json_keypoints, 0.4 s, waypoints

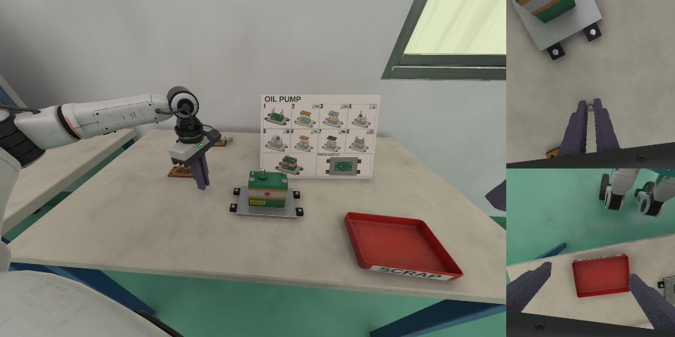R 400 -259 273, 0 1 -100, 0 100 1, 128. L 451 344 49, 0 0 -100, -100 -2 0, 12. Base. Head 24 38. Camera 149 35 429, 72 32 -62, 40 -92 0
{"right": {"points": [400.4, -259.5, 393.1, 399.9, -332.6, 272.5, 399.9, -184.6, 273.7]}, "left": {"points": [450.9, 344.9, 168.5, 435.3, 344.1, 48.5, 467.1, 344.9, 48.6]}, "base": [0.0, 0.0, 0.000], "head": [0.414, 0.668]}

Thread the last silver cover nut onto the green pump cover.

{"right": {"points": [400.5, -258.4, 392.8, 400.4, -332.3, 272.7, 400.4, -184.3, 272.8]}, "left": {"points": [466.1, 285.1, 218.5, 456.1, 285.3, 98.5, 476.1, 285.8, 98.5]}, "base": [-0.7, -0.1, 0.000], "head": [0.412, 0.667]}
